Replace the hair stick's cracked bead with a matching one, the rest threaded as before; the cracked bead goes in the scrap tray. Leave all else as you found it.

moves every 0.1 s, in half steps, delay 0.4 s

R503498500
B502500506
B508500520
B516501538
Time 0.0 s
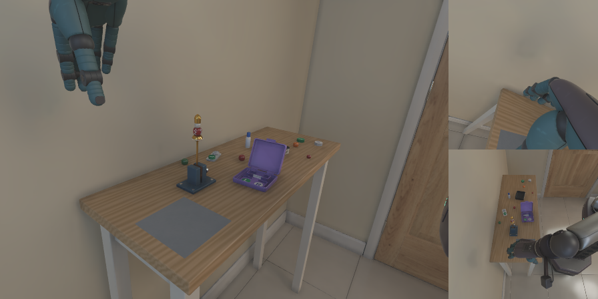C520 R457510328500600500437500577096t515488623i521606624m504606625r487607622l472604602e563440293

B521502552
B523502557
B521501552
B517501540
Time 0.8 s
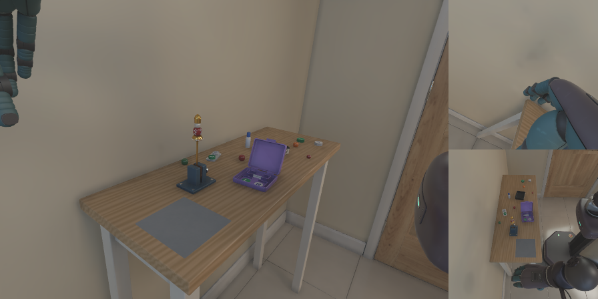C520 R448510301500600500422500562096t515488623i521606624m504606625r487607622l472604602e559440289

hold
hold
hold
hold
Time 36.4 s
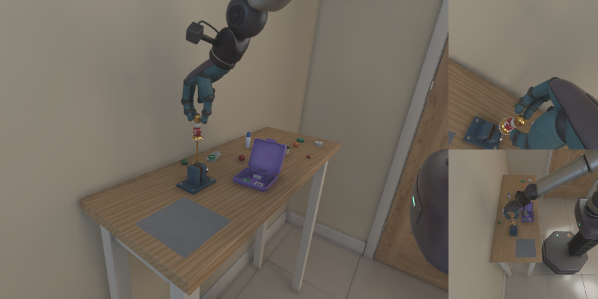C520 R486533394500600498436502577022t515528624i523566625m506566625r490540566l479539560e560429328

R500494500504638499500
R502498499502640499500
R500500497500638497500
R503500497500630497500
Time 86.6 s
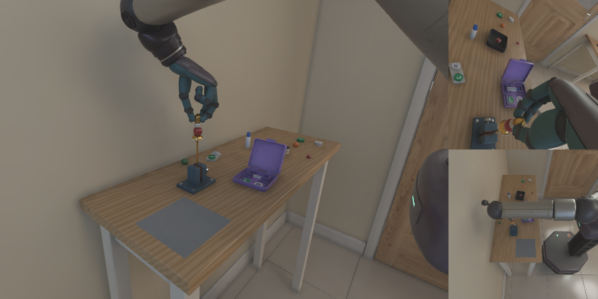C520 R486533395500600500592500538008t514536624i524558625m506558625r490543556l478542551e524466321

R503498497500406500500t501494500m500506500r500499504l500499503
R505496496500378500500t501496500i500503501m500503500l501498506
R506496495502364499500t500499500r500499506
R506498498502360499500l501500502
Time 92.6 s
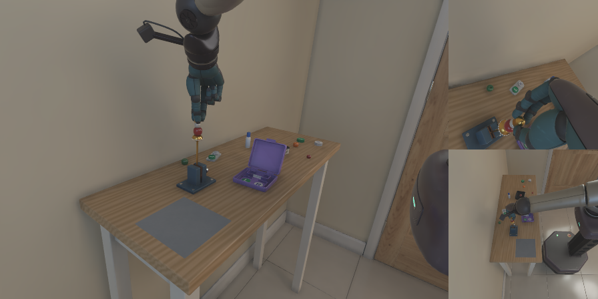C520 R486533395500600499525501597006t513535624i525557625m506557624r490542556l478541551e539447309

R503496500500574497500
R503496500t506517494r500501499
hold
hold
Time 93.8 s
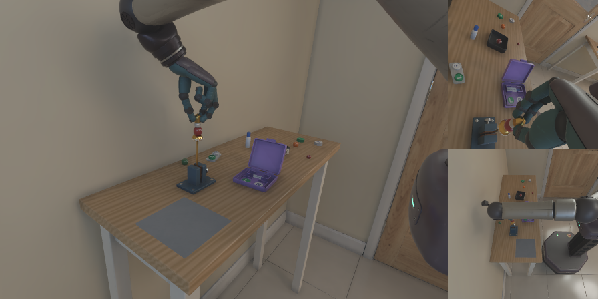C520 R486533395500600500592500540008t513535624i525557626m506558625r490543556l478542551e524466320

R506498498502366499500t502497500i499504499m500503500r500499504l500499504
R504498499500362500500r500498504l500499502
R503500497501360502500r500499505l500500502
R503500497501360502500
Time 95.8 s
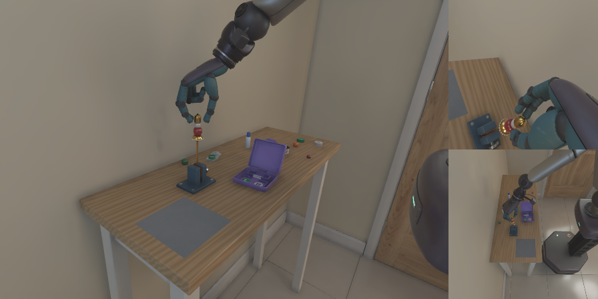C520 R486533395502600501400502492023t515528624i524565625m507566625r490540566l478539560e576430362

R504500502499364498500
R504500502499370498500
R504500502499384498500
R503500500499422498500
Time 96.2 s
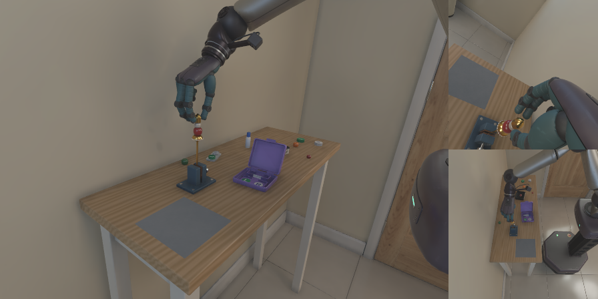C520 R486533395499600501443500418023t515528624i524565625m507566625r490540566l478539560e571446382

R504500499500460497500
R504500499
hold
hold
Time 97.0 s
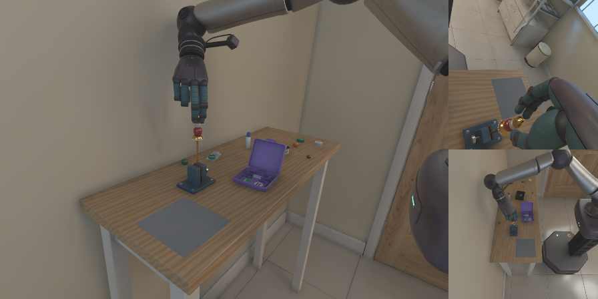C520 R486533396500600500513500401023t515528624i524565625m507566625r490540566l478539560e556460387

R502498499500520500500t500504500i500496500m500496500
R504498499500556500500t500504500i500496500m500496500
R504498499500594500500t500499500i500496500m500495500
R504498499500622500500i499501500m500495500e582416476
R504498499498634501500t501507498i499498499m499498499
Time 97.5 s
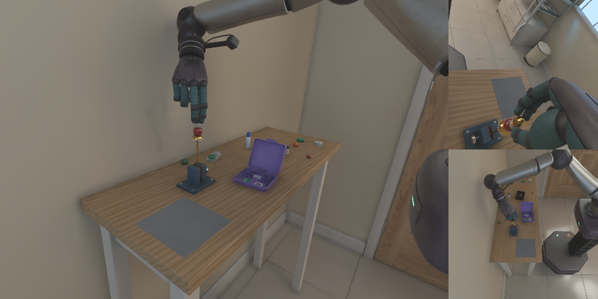C520 R486533395500600500510500400013t515533624i524562625m507561625r490540566l478539560e557460387

R504498499498638501500t502516496i499496499m499497498r500500497l501501498
R506498500500640503500t503521493i499492498m499495497
R504498499501640502500m500494497r500500497l501501497
R503498497501638502500i498492497m500493497r500500497l501500497
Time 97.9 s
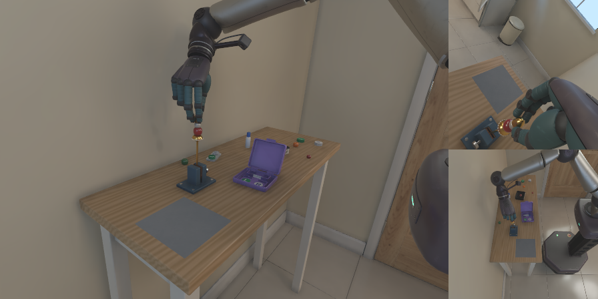C520 R486533395501600500459501409012t514532625i524559625m507557626r490540566l478539560e569448383

R503498497501624502500r500500497
R503498497501608502500i498491497r500500497l500500498
R502498499501596502500t502517494r500500497l500500498
R500498497501586502500
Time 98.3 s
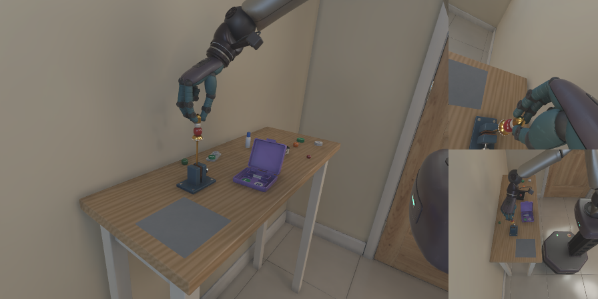C520 R486533395501600500406501467007t515536624i524559625m506558625r490540563l479540557e577434369

R500498497501580502500r500501497l500501498e447490388
R500498497501576502500e443500386
R500498497500578500500e439512384
R499498498502582499500r499501499l500501498e432524379
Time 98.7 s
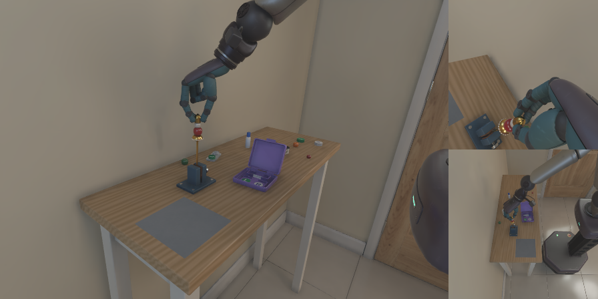C520 R486533395501600499403501523007t515536624i524559625m506558625r490540560l479540554e574428356

R499498498502588499500
R500498500504594499500
R500496500504610499500r500502499
R500496500504624499500e401592395
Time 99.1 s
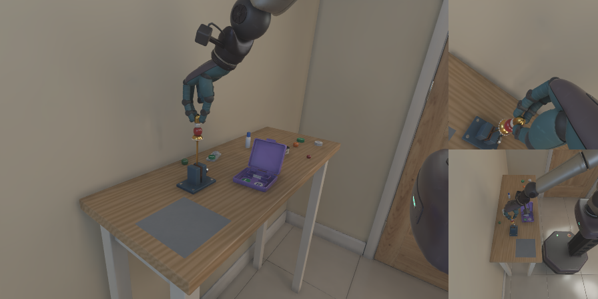C520 R486533395500600499423501564007t515536624i524559625m506558625r490541557l479541552e565427338

R500496500503634497500
R498496501502638499500
R498496501502640499500
R500496500502638499500
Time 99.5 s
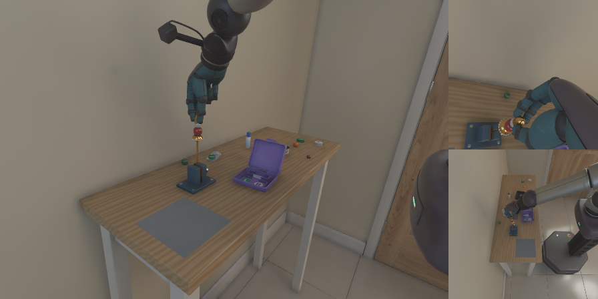C520 R486533395500600499476501597007t515536624i524558625m506557625r490542556l478541551e548439313

R500496500502630499500
R500498500500612497500
R503496500500574497500
R503496500
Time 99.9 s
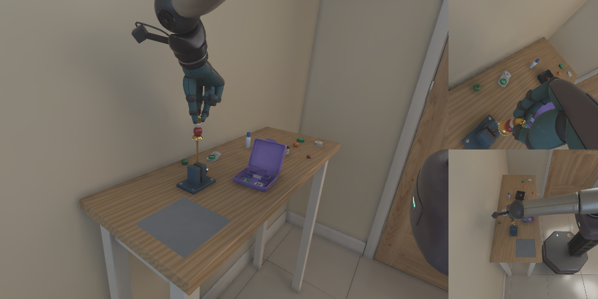C520 R486533395499600499544501590007t514535624i524558625m506557625r490543556l478541551e535452310

hold
Rt504517494
hold
hold
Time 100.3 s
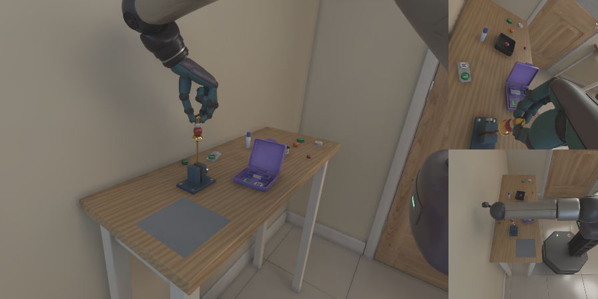C520 R486533395500600500591500541007t514535624i524558625m506558625r490543556l478541551e524465321

hold
Rt502511497i499494498m500495498
R503498500500496500500t500503499i500499499m500499499
R503498500498492501500t500498500i500502500m500502500
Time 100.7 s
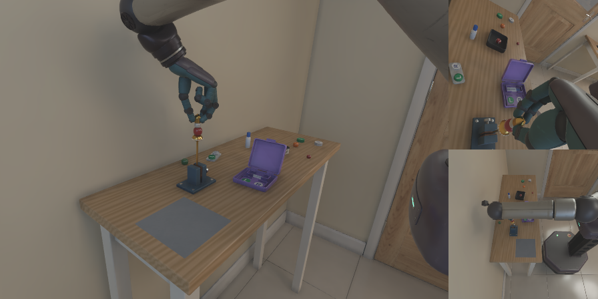C520 R486533395500600500592500539007t515535624i524558625m506557625r490543556l478541551e524466321

R503498500498480501500t500497500i500504500m500504500
R503498500500444500500t500494500i500506500m500507500r500500501l500500501
R503498500500406500500t501494500i500506500m500507500r500498504l500499504
R503496497500378500500t501496500i500503500r500499503l501497504
R506496498500366500500m500501500r500498506l501498505
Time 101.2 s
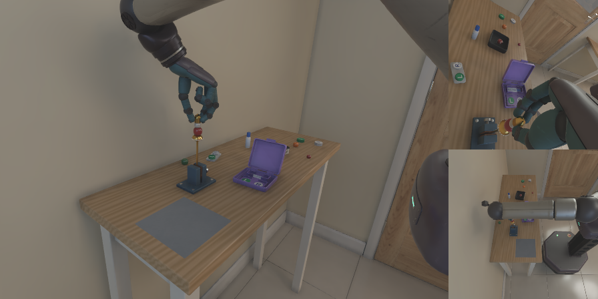C520 R486533395500600500590500543012t514533624i524560625m506560625r490543556l478541551e525465320

R504498499501362502500r500499505l500500503
R504500499501360502500r500500504l500500503
R503502497501360502500r500500502l500500503
R505502496501362502500r500500502
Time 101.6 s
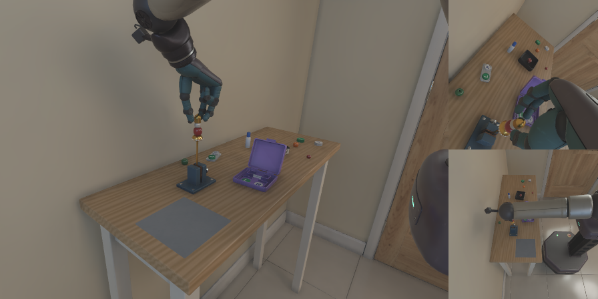C520 R486533395500600499550501587023t515528624i524565625m506566625r490541560l479539555e534453310

R505498496501380502500t500501500
R503494497503400503500r500500502e584442612
R502494499503414503500e573460608
R502494499503420503500e567474611
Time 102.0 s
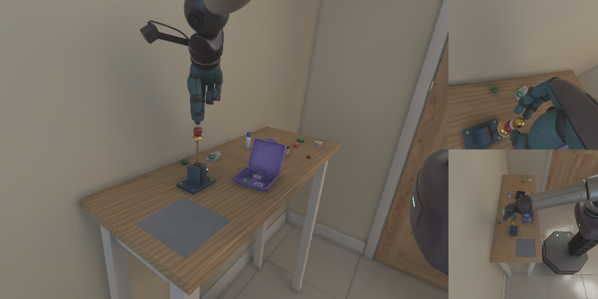C520 R486533395501600498482502598023t515528624i524565625m506565625r490541564l478539558e546440313

R503494500501424502500e565484615
R503494503500426503500e563494612
R503494503500426503500e554504604
R501494502500420503500
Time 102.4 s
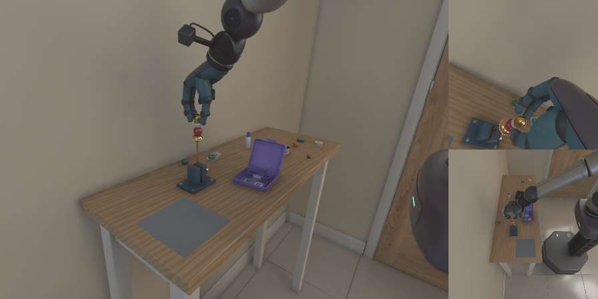C520 R486534395501600500426501567022t515529624i524565625m506565625r490541566l478539559e563428335

R500494500497408503500
R501494502497394503500e534538618
R500494503497380503500
R501494502497370503500
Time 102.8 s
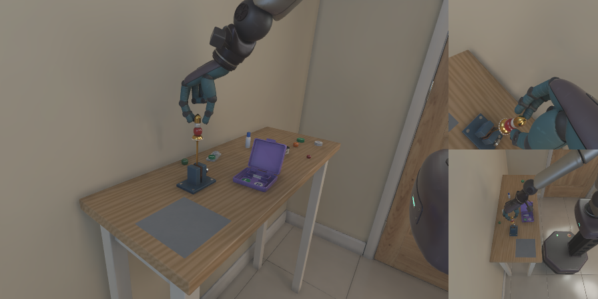C520 R486534395502600501404501529022t515529624i524565625m506565625r490541566l478539559e573428353

R501496502497364503500
R503498503497362503500
R504500502497362500500
R504500502499364498500
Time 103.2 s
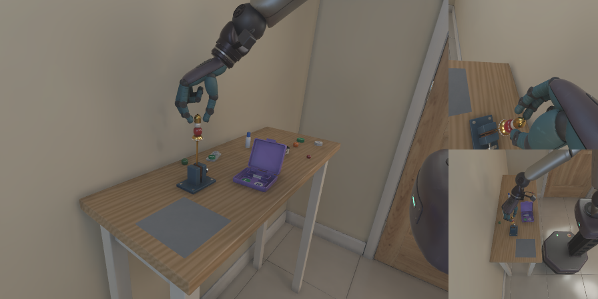C520 R486533395501600501407501464022t515529624i524565625m506565625r490541566l478539559e576435372

R503500500499370498500
R503500500499384498500
R503500500499422498500
R504500499500460497500
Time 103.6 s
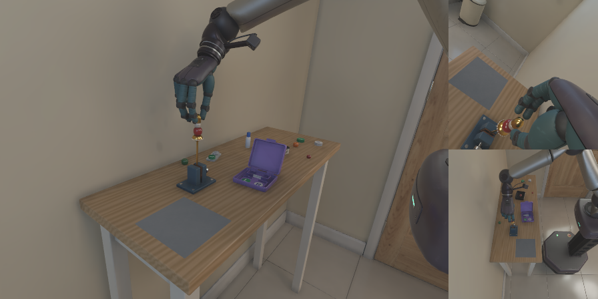C520 R486533395499600501460500408022t515529624i524565625m506565625r490541566l478539559e568450385

R504500499500486497500
hold
hold
Rt500501500i500499500m500499500
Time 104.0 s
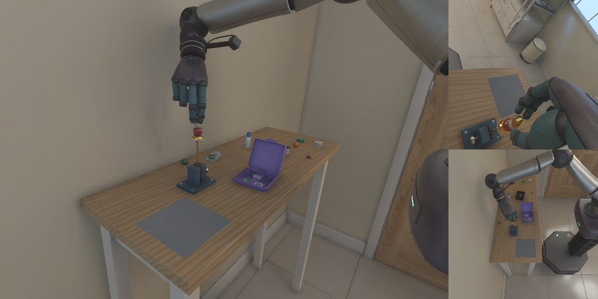C520 R486533395499600500511500401022t515529624i524565625m506565625r490541566l478539559e557460387

Rt500505500i500495500m500495500
R503498500500504500500
R503498500500508500500t500505500i500495500m500495500
R503498500500520500500t500504500i500495500m500495500
R504498499500556500500t500504500i500495500m500495500
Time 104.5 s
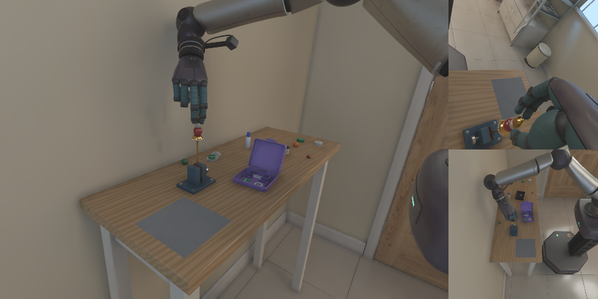C520 R486533395500600500513500401021t515529624i524565625m506565625r490541566l478539559e556461387

R504498499501594502500t500499500i499500500m500498500
R504498499501622502500t501507498i499497499m500498499r500500499e583414477
R504498499500634500500t501514495i498494497m500496497r500500497l501500498
R504498499498640501500t502519493i498491497m500493496
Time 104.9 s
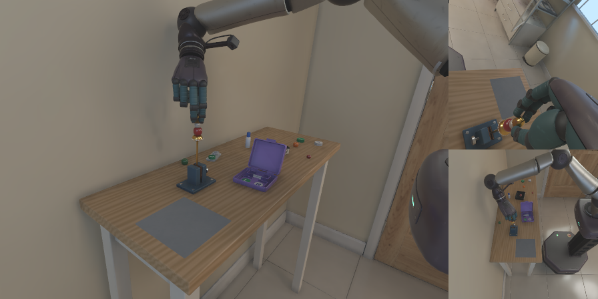C520 R486533395500600500505500400011t515533625i524559626m506559625r490541566l478539559e559459387

R504498499498640501500r500500497l501501497
R503498497501640502500r500500497
R503498497501636502500m499493497l501500498
R503498497501624502500r500500497l500500498
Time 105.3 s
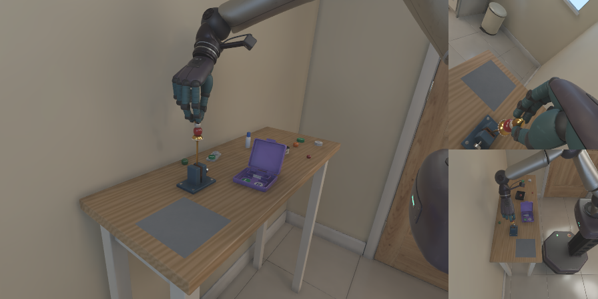C520 R486533395501600501450501413009t515534624i524558625m506558625r490541565l478539559e569448384

R503498497501608502500
R502498499501596502500r500500497l500500498
R502498499501588502500
R502498499501582502500t503516495i499491497r500501497l500501498e447490385
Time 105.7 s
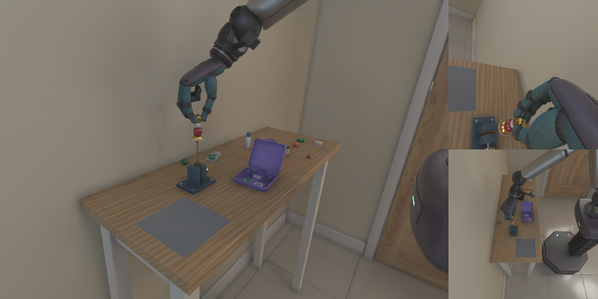C520 R486533395501600500403501476008t515535624i523558625m507558625r490541562l479540556e577434370

R502498499501576502500
R502498499503576500500e439510384
R500498497502580499500r499501499l500501499e432522379
R499498498502586499500
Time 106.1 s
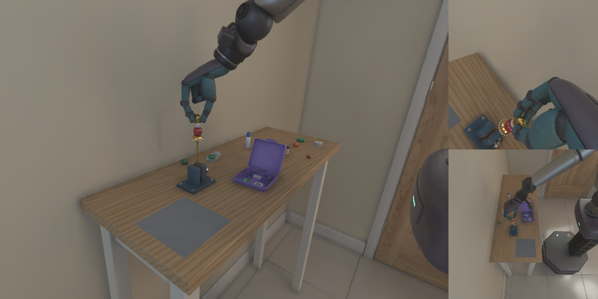C520 R486533395501600499409501541007t514536624i523558626m506558625r490540558l479540553e570427347

R500496500502596499500e418552375
R500496500504610499500
R500496500504624499500
R500496500504634499500
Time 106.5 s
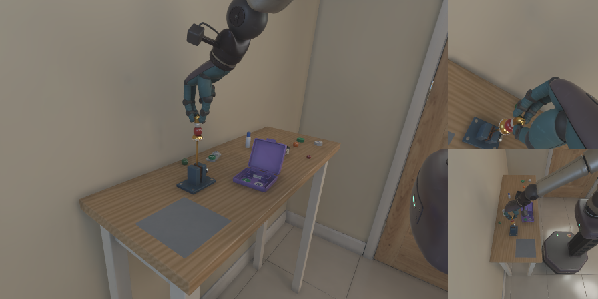C520 R486534395500600498436501577007t515536624i524558625m506557625r490542557l478541552e559430328

R500496500503638497500
R500496500503640497500
R500496500502638499500
R500496500502630499500t504517494r500501499
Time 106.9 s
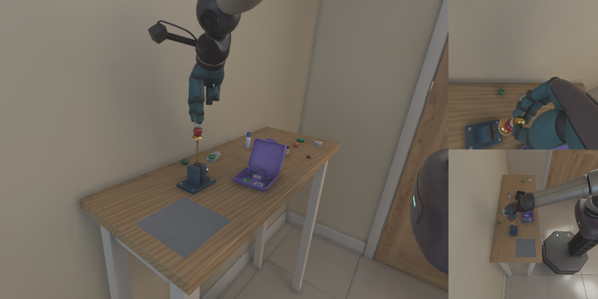C520 R486533395500600499495501600007t515535624i524558625m506557625r490542556l478542551e543443310

R500496500499612498500
R503496500499574498500
R503496500499538498500
hold
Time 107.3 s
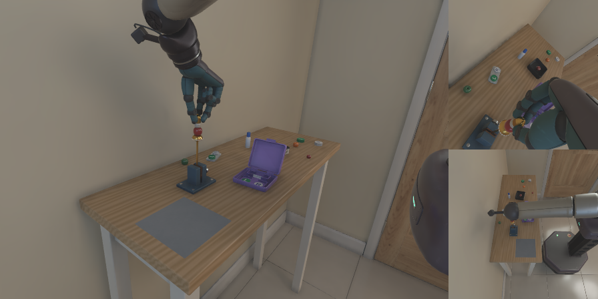C520 R486533395499600500569501573007t514535624i524557625m506557625r490542556l478542551e528460314

hold
hold
R503496500500498500500t504515495i498492497m500494497
R503496500500496500500t502507498i499496499m500497499
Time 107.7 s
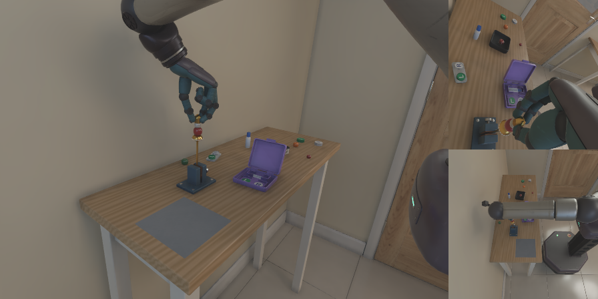C520 R486533395500600500592500539007t514535624i524557625m506557625r490543556l478542551e524466321

R503496500500490500500t500499500i500501500m500501500
R503498500500480500500t500497500i500503500m500503500
R503498500500444500500t500496500i500505500m500505500
R503498500500406500500t500494500i500507500m500507500r500498502l500499501
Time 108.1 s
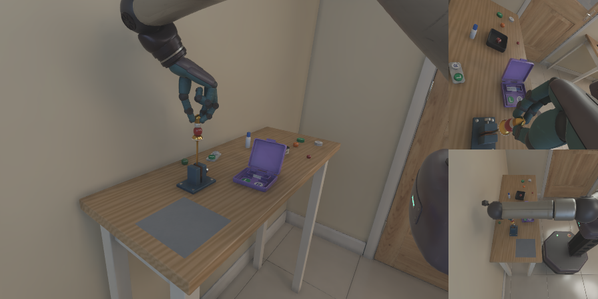C520 R486533395500600500592500539007t514535624i524558625m506557625r490543556l478542551e524466321

R503498497500380500500t501495500r500498506l500500503
R505498496500368500500t501497500i499503500r500500505l500499504
R504498499502364499500t501500500r500499504l501497504
R504500499502362499500r500500502l501498505
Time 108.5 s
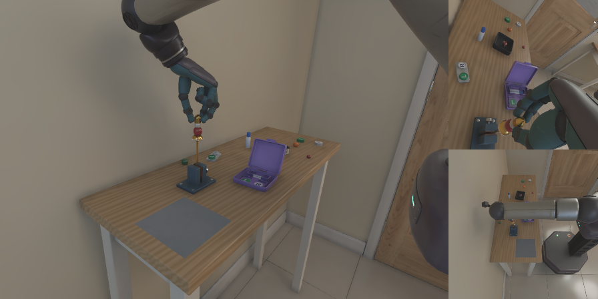C520 R486533395500600500583500556015t514532624i524562626m506561625r490543556l478542551e527461315

R504500499501360502500r500500502
R505502496501364502500r500500502
R505498496501380502500r500500502l500500502
R503496497503400503500r500500502
